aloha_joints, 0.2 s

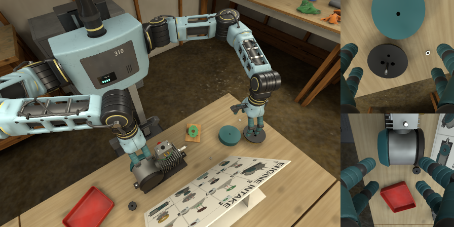R joints 120 29 -110 103 115 -81 68, 434 -77 220, 0 -1 -100, 100 0 0, 54, tips 18 -35 131, 19 35 131, -19 34 131, -19 -35 131. L joints 100 61 -108 87 95 -80 3, 515 367 111, 1 1 -100, -93 37 0, 100, tips 19 58 131, 19 -58 131, -19 -58 131, -19 58 131. Torso joints 654. Base. Camera 706 -87 723, -54 28 -79, 54 84 -7
[1.743, 1.065, -1.889, 1.511, 1.652, -1.404, 0.052, 0.89, 0.019, 0.058, 0.131, 0.019, -0.058, 0.131, -0.019, -0.058, 0.131, -0.019, 0.058, 0.131, 2.093, 0.505, -1.916, 1.802, 1.999, -1.413, 1.181, 0.48, 0.018, -0.035, 0.131, 0.019, 0.035, 0.131, -0.019, 0.034, 0.131, -0.019, -0.035, 0.131, 0.654, 0.000, 0.000, 0.000]

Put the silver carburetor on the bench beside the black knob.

[1.842, 1.142, -1.862, 1.768, 1.669, -1.508, 0.382, 0.90, 0.019, 0.058, 0.131, 0.019, -0.058, 0.131, -0.019, -0.058, 0.131, -0.019, 0.058, 0.131, 2.060, 0.306, -1.881, 1.645, 2.025, -1.402, 1.236, 0.48, 0.018, -0.035, 0.131, 0.019, 0.035, 0.131, -0.019, 0.035, 0.131, -0.019, -0.035, 0.131, 0.654, 0.000, 0.000, 0.000]
